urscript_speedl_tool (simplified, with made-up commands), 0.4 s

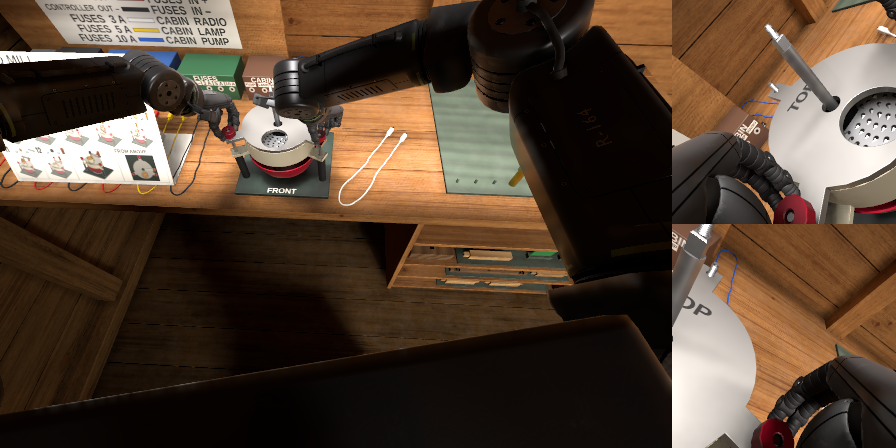R -34 459 490, 0 100 0, 39 0 92, 22, tips 11 21 105, 20 55 106, 5 54 105, -9 35 48, -18 34 43. L -240 459 502, -1 100 0, -36 0 -93, 24, tips 11 -19 105, 20 -56 106, 5 -56 106, -8 -33 54, -18 -33 49. Base. Camera 1445, 0 87 50, 100 0 0

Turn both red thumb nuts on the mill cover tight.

right: speedl(in_tool([0.000, 0.000, 0.000, 0.00, 0.00, 0.00]), a=5)
right: rq_move(235)
right: set_thumb([0.000, 0.000, 0.000])
right: set_index([0.000, 0.000, 0.000])
right: set_middle([0.000, 0.000, 0.000])
right: set_ring([0.000, 0.000, 0.000])
right: set_little([0.000, 0.000, 0.000])
left: speedl(in_tool([-0.002, -0.002, 0.000, -0.02, 0.00, 1.35]), a=5)
left: rq_move(234)
left: set_thumb([0.003, -0.030, -0.009])
left: set_index([-0.001, 0.009, -0.003])
left: set_middle([0.000, 0.011, -0.006])
left: set_ring([0.000, -0.001, -0.006])
left: set_little([0.000, 0.000, -0.005])
set_base([0.000, 0.000, 0.000])
